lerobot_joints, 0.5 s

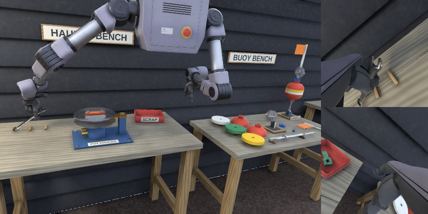R joints -27 6 129 3 -65 4, 330 -290 182, 0 0 -100, 100 0 0, 96, tips 15 -12 123, 26 105 124, 5 106 125, -16 106 122, -40 102 103. L joints -18 53 70 77 -29 -25, 317 649 77, -5 -1 -100, -100 -8 5, 0, tips 16 -46 122, 21 -54 125, 5 -50 123, -12 -43 56, -28 -41 50. Torso joints 618. Base. Camera -1013 333 580, 91 -29 -31, -28 -96 8
{"right_j1.pos": -26.6, "right_j2.pos": 6.4, "right_j3.pos": 128.6, "right_j4.pos": 3.1, "right_j5.pos": -65.0, "right_j6.pos": 4.4, "right_grip.pos": 100, "right_thumb_x.pos": 15.0, "right_thumb_y.pos": -12.1, "right_thumb_z.pos": 123.1, "right_index_x.pos": 25.9, "right_index_y.pos": 105.4, "right_index_z.pos": 124.4, "right_middle_x.pos": 5.0, "right_middle_y.pos": 106.3, "right_middle_z.pos": 125.3, "right_ring_x.pos": -16.1, "right_ring_y.pos": 106.2, "right_ring_z.pos": 121.7, "right_little_x.pos": -39.7, "right_little_y.pos": 102.0, "right_little_z.pos": 103.2, "left_j1.pos": -18.0, "left_j2.pos": 53.1, "left_j3.pos": 70.5, "left_j4.pos": 76.7, "left_j5.pos": -28.8, "left_j6.pos": -25.1, "left_grip.pos": 0, "left_thumb_x.pos": 15.7, "left_thumb_y.pos": -46.1, "left_thumb_z.pos": 121.8, "left_index_x.pos": 21.1, "left_index_y.pos": -54.4, "left_index_z.pos": 124.6, "left_middle_x.pos": 5.0, "left_middle_y.pos": -49.7, "left_middle_z.pos": 123.2, "left_ring_x.pos": -11.8, "left_ring_y.pos": -43.2, "left_ring_z.pos": 55.8, "left_little_x.pos": -27.8, "left_little_y.pos": -40.6, "left_little_z.pos": 50.4, "t1.pos": 617.8, "forward.pos": 0.0, "left.pos": 0.0, "turn_left.pos": 0.0}

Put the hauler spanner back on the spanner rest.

{"right_j1.pos": -26.5, "right_j2.pos": 6.3, "right_j3.pos": 128.6, "right_j4.pos": 3.1, "right_j5.pos": -65.0, "right_j6.pos": 4.3, "right_grip.pos": 100, "right_thumb_x.pos": 15.0, "right_thumb_y.pos": -12.0, "right_thumb_z.pos": 123.1, "right_index_x.pos": 25.9, "right_index_y.pos": 105.4, "right_index_z.pos": 124.4, "right_middle_x.pos": 5.0, "right_middle_y.pos": 106.3, "right_middle_z.pos": 125.3, "right_ring_x.pos": -16.1, "right_ring_y.pos": 106.2, "right_ring_z.pos": 121.8, "right_little_x.pos": -39.7, "right_little_y.pos": 102.0, "right_little_z.pos": 103.2, "left_j1.pos": -9.8, "left_j2.pos": 47.7, "left_j3.pos": 60.7, "left_j4.pos": 78.0, "left_j5.pos": -31.2, "left_j6.pos": -35.4, "left_grip.pos": 0, "left_thumb_x.pos": 17.6, "left_thumb_y.pos": -58.6, "left_thumb_z.pos": 116.5, "left_index_x.pos": 20.1, "left_index_y.pos": -44.3, "left_index_z.pos": 120.6, "left_middle_x.pos": 5.0, "left_middle_y.pos": -44.1, "left_middle_z.pos": 120.2, "left_ring_x.pos": -11.6, "left_ring_y.pos": -42.7, "left_ring_z.pos": 56.6, "left_little_x.pos": -27.6, "left_little_y.pos": -40.7, "left_little_z.pos": 50.3, "t1.pos": 617.9, "forward.pos": 0.2, "left.pos": 0.1, "turn_left.pos": 0.0}
